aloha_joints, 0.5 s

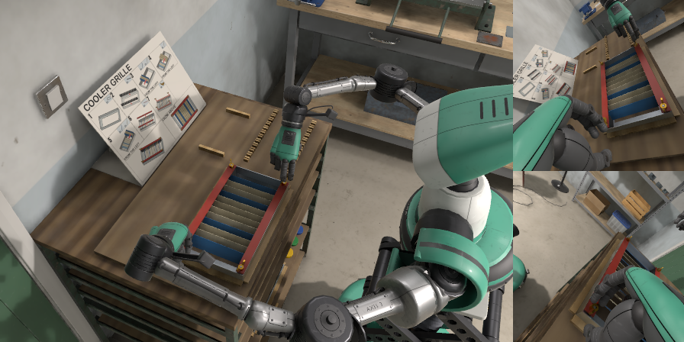R joints 95 43 -75 98 113 -74 -44, 474 -53 96, 1 0 -100, -14 99 0, 31, tips 15 23 125, 23 67 125, 6 71 125, -10 40 66, -22 39 60. L joints 118 55 -93 52 130 -93 -67, 575 369 203, 0 -6 -100, -31 95 -5, 22, tips 15 -28 124, 24 -66 125, 6 -65 125, -10 -40 66, -22 -39 59. Torso joints 204. Base. Camera 228 778 1080, 25 -61 -75, -92 -40 1
[2.067, 0.951, -1.618, 0.913, 2.261, -1.630, -1.169, 0.23, 0.015, -0.028, 0.124, 0.024, -0.066, 0.125, 0.006, -0.065, 0.125, -0.010, -0.040, 0.066, -0.022, -0.039, 0.059, 1.653, 0.751, -1.310, 1.719, 1.971, -1.298, -0.770, 0.32, 0.015, 0.023, 0.125, 0.023, 0.067, 0.125, 0.006, 0.071, 0.125, -0.010, 0.040, 0.066, -0.022, 0.039, 0.060, 0.204, 0.000, 0.000, 0.000]

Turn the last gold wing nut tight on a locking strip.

[2.068, 0.951, -1.618, 0.910, 2.261, -1.631, -1.170, 0.23, 0.015, -0.028, 0.124, 0.024, -0.067, 0.125, 0.006, -0.065, 0.125, -0.010, -0.040, 0.066, -0.022, -0.039, 0.059, 1.635, 0.650, -1.333, 1.602, 1.996, -1.348, -0.927, 0.34, 0.015, 0.023, 0.125, 0.023, 0.070, 0.126, 0.006, 0.071, 0.125, -0.010, 0.040, 0.065, -0.021, 0.039, 0.060, 0.204, 0.000, 0.000, 0.000]
